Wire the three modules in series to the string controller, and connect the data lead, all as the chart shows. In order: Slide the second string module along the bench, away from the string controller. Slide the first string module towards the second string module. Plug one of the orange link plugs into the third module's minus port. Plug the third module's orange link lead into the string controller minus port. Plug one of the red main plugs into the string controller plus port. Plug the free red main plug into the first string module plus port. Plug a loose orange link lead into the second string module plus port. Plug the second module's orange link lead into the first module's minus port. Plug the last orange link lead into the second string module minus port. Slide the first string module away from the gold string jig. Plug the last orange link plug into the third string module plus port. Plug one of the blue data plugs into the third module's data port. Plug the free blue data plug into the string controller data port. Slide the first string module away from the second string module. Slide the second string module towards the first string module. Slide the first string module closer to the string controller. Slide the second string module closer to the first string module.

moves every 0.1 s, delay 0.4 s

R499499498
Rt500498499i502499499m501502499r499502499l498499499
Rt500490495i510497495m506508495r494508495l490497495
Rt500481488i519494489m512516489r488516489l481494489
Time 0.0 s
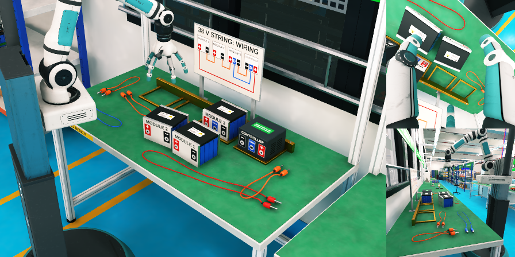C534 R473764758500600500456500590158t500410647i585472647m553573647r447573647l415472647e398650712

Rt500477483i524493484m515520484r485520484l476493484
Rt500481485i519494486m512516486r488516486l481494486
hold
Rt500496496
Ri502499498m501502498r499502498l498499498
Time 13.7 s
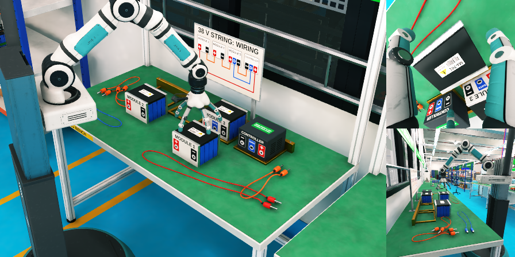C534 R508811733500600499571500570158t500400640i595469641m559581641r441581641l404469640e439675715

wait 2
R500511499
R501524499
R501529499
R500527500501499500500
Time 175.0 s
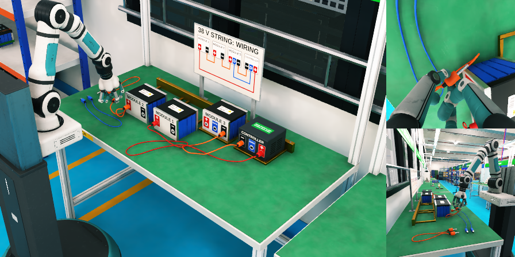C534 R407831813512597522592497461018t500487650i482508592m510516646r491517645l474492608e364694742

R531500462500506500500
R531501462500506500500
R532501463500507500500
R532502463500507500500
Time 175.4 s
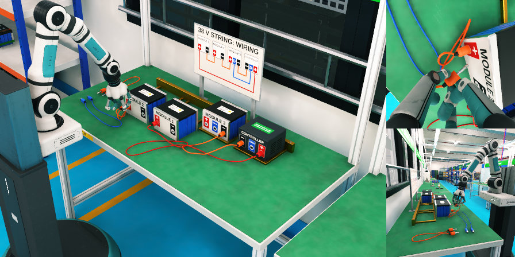C534 R418832798513597521589498454018t500487650i482508592m510516646r491517646l474492608e365693735

R532502463499507500500
R532501463499507500500
R532501464500507500500
R532501464500507500500
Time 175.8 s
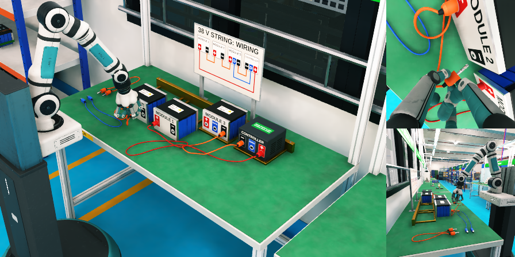C534 R433832780514597521583500444018t500487650i482508592m510516646r491517646l474492608e369693731

R531502463500506500500
R531503465500506500500
R533506472500506500500
R533511481500506500500
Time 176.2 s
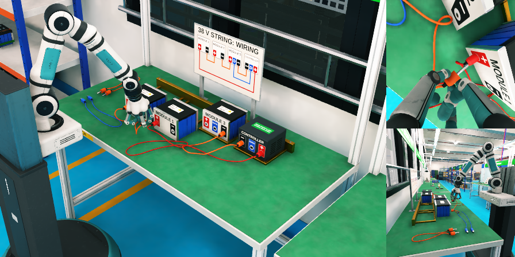C534 R447833764516597520577500436018t500487650i482508592m510516646r491517646l474492608e376694728

R526514495
R516514506
R507508508
hold
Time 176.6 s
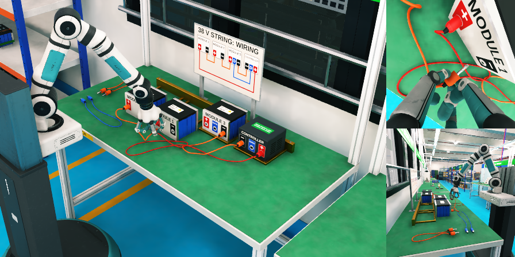C534 R461835749517597519571502429018t500487650i482508592m510516646r491517646l474492608e385698725

hold
hold
hold
hold
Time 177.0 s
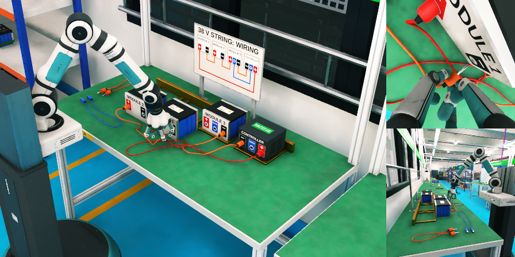C534 R470841750517597518568502427018t500487650i482508592m510516646r491517646l474492608e394702726

hold
R498500499
hold
R499499500
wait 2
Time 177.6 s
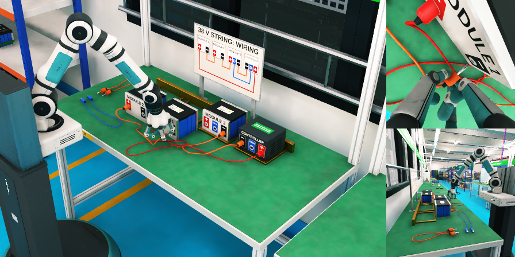C534 R469840750517597518568501427018t500487650i482508592m510516646r491517646l474492608e394702727

hold
R500499500500501500500
R501498502500502500500
R501497503500502500500
R501498504
R502498503500501500500
